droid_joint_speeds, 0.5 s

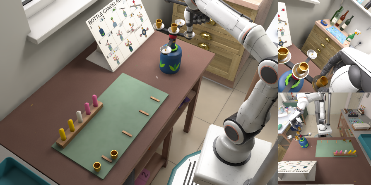R joints 34 -12 100 -56 86 36, 394 -341 1059, 1 0 -100, 0 -100 0, 15, tips 15 41 177, 28 93 178, 9 63 98, -14 59 88, -31 57 79. Torso joints 321. Camera 188 834 1934, 24 -62 -75, -93 -37 1

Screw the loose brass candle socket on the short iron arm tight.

[0.00, 0.00, 0.00, 0.00, 0.00, 0.00, 1.00, 0.010, 0.040, -0.003, -0.001, -0.042, -0.008, 0.000, 0.000, 0.000, 0.000, 0.000, 0.000, 0.000, 0.000, 0.000, 0.000]
